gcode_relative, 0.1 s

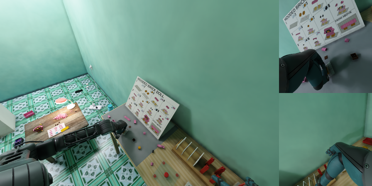R 523 -64 1057, 50 58 -65, 72 -69 -5, 96, tips 15 -12 123, 21 106 124, 4 106 125, -13 107 122. L 404 491 765, 3 0 -100, -95 -31 -3, 0, tips 18 -40 102, 20 -52 102, 7 -44 66, -10 -41 58. Base. Head 51 41. Camera 215 66 1540, 48 58 -66, 77 -64 0

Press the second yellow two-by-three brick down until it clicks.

T2 M100 (thumb) 0.8 -1.1 -0.7
T2 M100 (index) 0.9 0.8 -0.1
T2 M100 (middle) 0.0 -1.1 -1.3
T2 M100 (ring) 0.0 -1.3 -2.1
